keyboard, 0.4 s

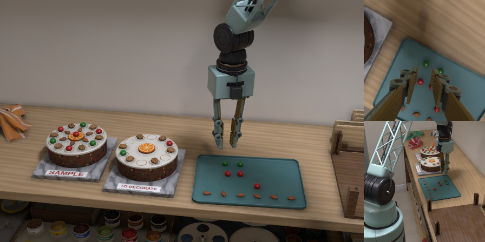R 138 777 1294, -2 100 0, 97 1 24, 31. Camera 883, 0 48 88, 100 0 0

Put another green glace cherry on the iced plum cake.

> d40 f32 w4 e1
